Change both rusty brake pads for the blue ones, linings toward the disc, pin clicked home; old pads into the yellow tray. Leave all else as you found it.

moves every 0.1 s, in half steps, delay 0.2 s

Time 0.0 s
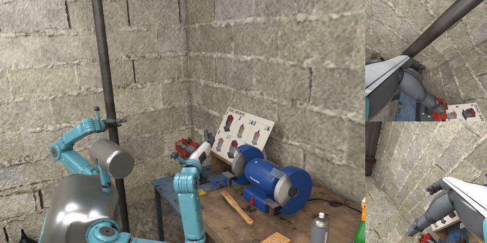C517 R503598523469483594593473525096t515488623i521606624m504606625e494687465 L411612642589509545545466417096t515512623i521394624m504394625e330642627

hold
R500498500 L500498500
R497492500e498492497 L497492500e498492501
R496484498e494484492 L497486500e496484501
R496476498e490476490 L496478498e493474501
R497470500e487470493 L497472500e492466499
R497464500e484464492 L497464500e489456499
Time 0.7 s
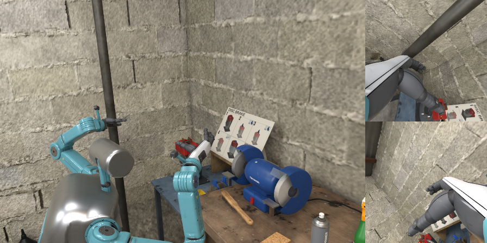C517 R502596523469482594593472525096t515488623i521606624m504606625e494685464 L411610642589509545545466417096t515512623i521394624m504394625e330640627

R497458500e481458492 L497458500500500497500e489450499
R499452498502500499500e482452494 L499452498e489444496
R499446498e483446495 L500448500e489440493
R500448500e483446495 L499448498e489440493
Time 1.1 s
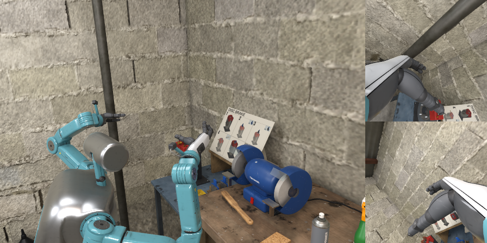C517 R501588523469483593593472526096t515488623i521606624m504606625e491677462 L410603642589508545544465417096t515512623i521394624m504394625e328631626

R500454500e482452497 L497454500e489444496
R500458500e482454497 L500456500e489444496
R500456500e482454497 L500456500e490444497
R500456500e482452497 L499456498e490444497
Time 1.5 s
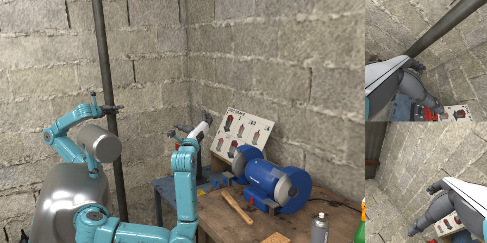C517 R501577523469482593592472525096t515488623i521606624m504606625e487666461 L409592641589508545544465417096t515512623i521394624m504394625e325619625

R500456500e482454497 L499458498e490446497
R500456500e483452498 L500456500e491444495
R500456500e483452498 L501454502e491444495
R500458500e483454498 L500456500e492446496
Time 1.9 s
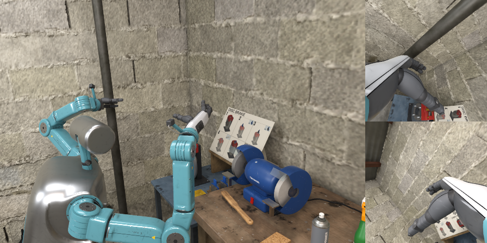C517 R501568523469482593592472525096t515488623i521606624m504606625e483656461 L409583641589507545544465417096t515512623i521394624m504394625e323607624

R500456500e486452498 L500458500e492446496
R500456500e486452498 L500458500e492448496
R500460500e486454498 L500458500e492448496
R501462502e486456498 L500460500e493448498
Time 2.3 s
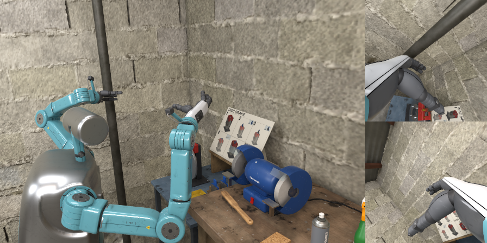C517 R501558523469482593592472525096t515488623i521606624m504606625e480646460 L410573641589508545544465417096t515512623i521394624m504394625e321595623

R501458502e486452498 L500456500e495446497
R500456500e486452498 L500458500e495446497
R502458499e486454498 L500458500e495448497
R500458500e487452500 L501456502e495448497
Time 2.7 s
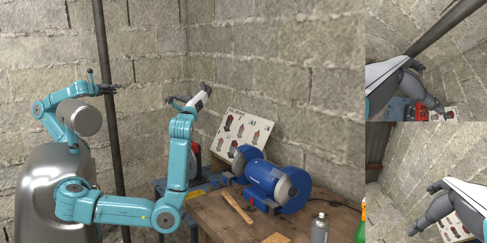C517 R501550523469482593592472526096t515488623i521606624m504606625e477636460 L410564641589508545544465417096t515512623i521394624m504394625e320584622

R501458502e487452500 L501456502e495448497
R501456502e487450500 L500456500e495446497
R500456500e487450500 L502456499e496444495
R500458500e487452500 L502458499e495446497
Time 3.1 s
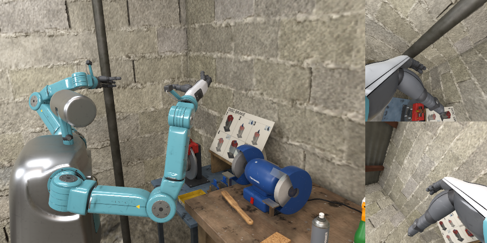C517 R501540523469482593592472525096t515488623i521606624m504606625e474626460 L410555642589507545544465417096t515512623i521394624m504394625e319573622

R503460500e487454500 L500458500e495448497
R503456500e490450500 L500454500e496448495
R500458500e490452500 L501458502e498450497
R500460500e490454500 L503462500e497450500
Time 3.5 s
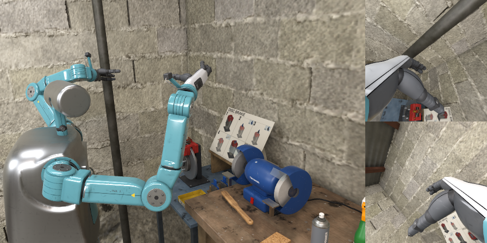C517 R501531523469482593592472525096t515488623i521606624m504606625e471616460 L410546641589507545544465417096t515512623i521394624m504394625e317561621

R503458500e490452500 L501460502e497448500
R503454500e490448500 L500454500e498446497
R500454500498500501500e490448500 L500452500e499446496
R500456500e491450502 L502454499500500503500e499448496
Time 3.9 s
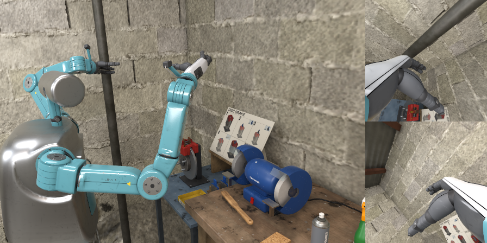C517 R502522523469482593592472525096t515488623i521606624m504606625e469606460 L410537642589508545544465417096t515512623i521394624m504394625e317550620

R503458500e493454501 L503458500e499452498
R503462500e493458501 L501462502500500500500e499456498
R501464502e493460501 L501462502e497456500
R500466500e492462499 L500466500e497456500
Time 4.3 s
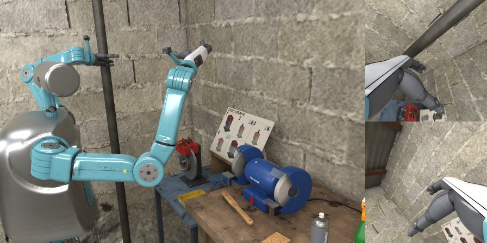C517 R502513523469483593593472526096t515488623i521606624m504606625e467596460 L411527642589509545545466417096t515512623i521394624m504394625e317539620

R502470499e492466499 L502470499e497456502
R503478500e493474501 L502478499e498466501
R503486500e496484501 L501484502e500480500
R501492502 L501492502e500492500
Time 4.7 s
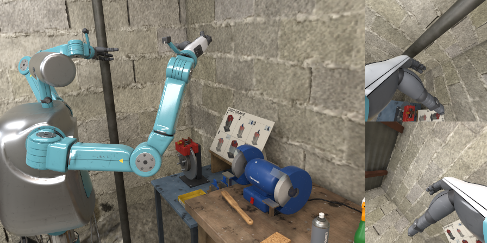C517 R502506523469483593593472526096t515488623i521606624m504606625e465588460 L411520642589508545545466417096t515512623i521394624m504394625e316530620

R501496502
hold
hold
hold
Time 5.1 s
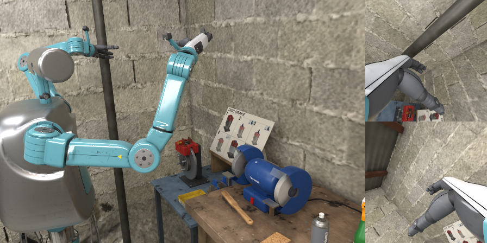C517 R503504523469483593593473526096t515488623i521606624m504606625e465586460 L411518642589508545545466417096t515512623i521394624m504394625e316527620

Lm500501500
Li498500500m500515500
Li496500500m500547485
Li495500500m501556465
Li496500500m502544453
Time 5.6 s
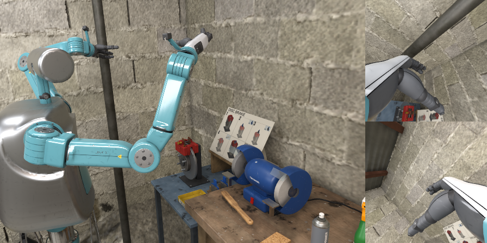C517 R503504523469483593593472526096t515488623i521606624m504606625e465586460 L411518642589508545545466417096t515512623i520394624m504402625e316527620

Lm502520462
hold
hold
hold
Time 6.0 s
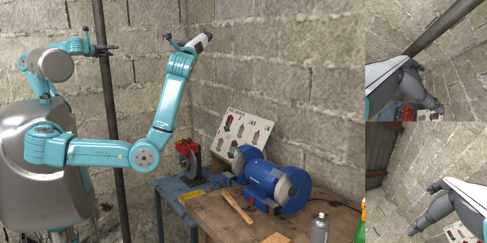C517 R503504523469483593593472526096t515488623i521606624m504606625e465586460 L411518642589508545545466417072t515512623i516395624m506456578e316527620

L501500502
L507506502496502498500
L514514504489506496500
L523522507483510491500e507512518
L533532509474514487500e507518522
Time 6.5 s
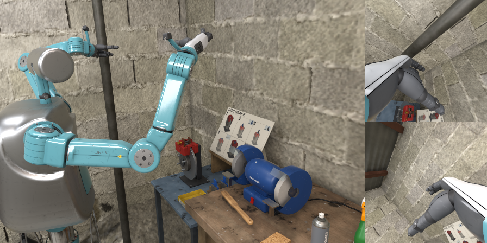C517 R503504523469483593593472526096t515488623i521606624m504606625e465586460 L411518642589508544544465417071t515512623i516395624m506457575e316527620

L542542508466516483500e512524531
L552550504457520478500e517532540
L561558503449522474500e521540545
R500500500 L567566498439522472500e524548550
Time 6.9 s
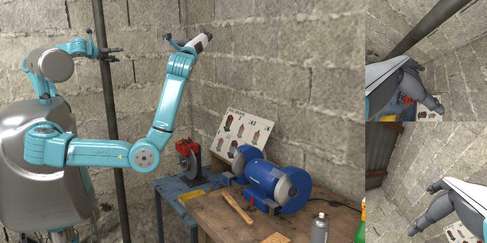C517 R503504523469483593593472526096t515488623i521606624m504606625e465586460 L418525643594507534533447422071t515512623i516395624m506457575e318531625

L571572489431522471500e528556552
L575574481421522468500e534564552
L578576473413520467500e540574553
L581576464403518468500e546582551
